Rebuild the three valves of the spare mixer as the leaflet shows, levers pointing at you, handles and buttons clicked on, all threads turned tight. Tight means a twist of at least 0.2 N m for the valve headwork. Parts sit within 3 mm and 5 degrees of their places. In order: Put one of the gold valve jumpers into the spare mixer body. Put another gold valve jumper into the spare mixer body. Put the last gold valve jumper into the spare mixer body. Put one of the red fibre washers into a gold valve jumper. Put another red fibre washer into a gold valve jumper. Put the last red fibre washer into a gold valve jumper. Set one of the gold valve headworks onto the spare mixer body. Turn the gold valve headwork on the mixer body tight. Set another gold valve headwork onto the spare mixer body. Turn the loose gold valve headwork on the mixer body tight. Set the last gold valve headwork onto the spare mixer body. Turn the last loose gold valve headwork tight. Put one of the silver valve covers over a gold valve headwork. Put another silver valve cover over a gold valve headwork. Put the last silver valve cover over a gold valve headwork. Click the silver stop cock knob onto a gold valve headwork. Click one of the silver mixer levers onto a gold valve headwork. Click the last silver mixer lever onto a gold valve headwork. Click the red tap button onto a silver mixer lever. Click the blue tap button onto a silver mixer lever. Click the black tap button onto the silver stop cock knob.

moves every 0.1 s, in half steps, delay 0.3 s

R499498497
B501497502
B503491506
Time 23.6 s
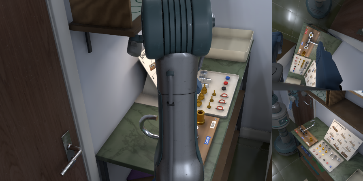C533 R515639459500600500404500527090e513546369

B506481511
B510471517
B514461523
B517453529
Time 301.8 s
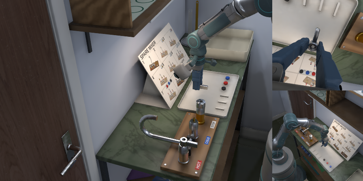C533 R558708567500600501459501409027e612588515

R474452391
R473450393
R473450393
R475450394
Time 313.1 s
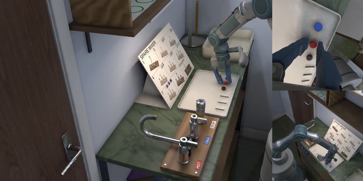C533 R605726601524597489588474461028e620602542

hold
R501498498500500500472
hold
hold
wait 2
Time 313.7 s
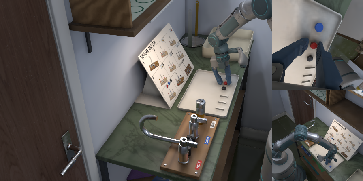C533 R605726601524597489588474461028e620602542

hold
hold
hold
R499486497
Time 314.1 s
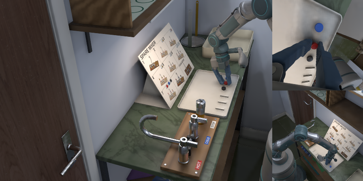C533 R605726601524597489588474461018e620602542

R499472497
R501448498
R499428497
R496404491
R487394476
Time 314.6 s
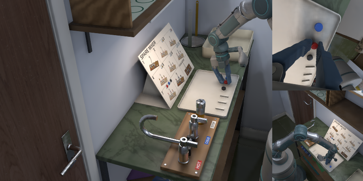C533 R605724601524597489588474461018e621601541

R474402449
R460424424
R449454405
R444474396
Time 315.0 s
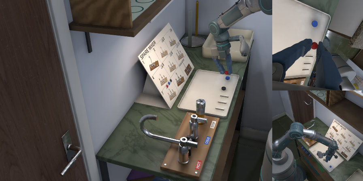C533 R604707599523597490588475461018e624594533

R443488391
R443490391
R443492391
R443492391
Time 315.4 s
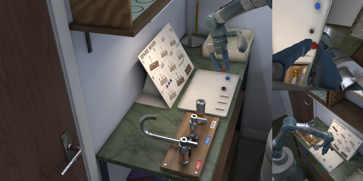C533 R595696582524597490588474460018e624586520

R443492391
R443492391
R443492391
R443492391
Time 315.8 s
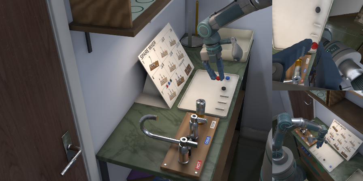C533 R584695561524597490588474461018e622582508

R442492393
R442492393
R443494391
R444492392
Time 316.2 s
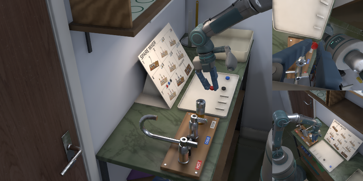C533 R572694539524597490588474461018e621580499

R444492392
R444492392
R443494391
R443492391
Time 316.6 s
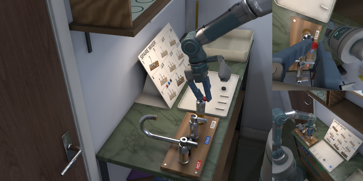C533 R560692518524597490588474461018e618579492

R443492391
R444492392
R444494392
R445494395
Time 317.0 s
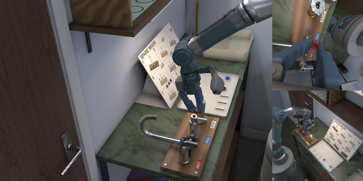C533 R549691497524597490588474461018e613581486

R451496406
R459500421
R473504446
R485508468
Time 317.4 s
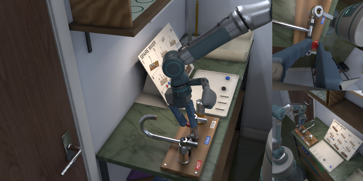C533 R538689476524597490588474461018e606583479

hold
R500502496
hold
hold
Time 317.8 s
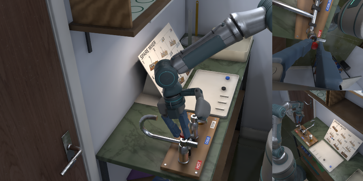C533 R531690464524597490588474461018e601586475

hold
hold
hold
R504496500
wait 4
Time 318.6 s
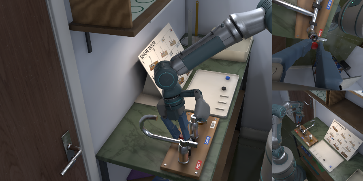C533 R531691463524597489588474461018e600586475

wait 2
R507502508501500498500
R510506516502500496500
R511510519502500496500
R509512513502500496500
R507512508
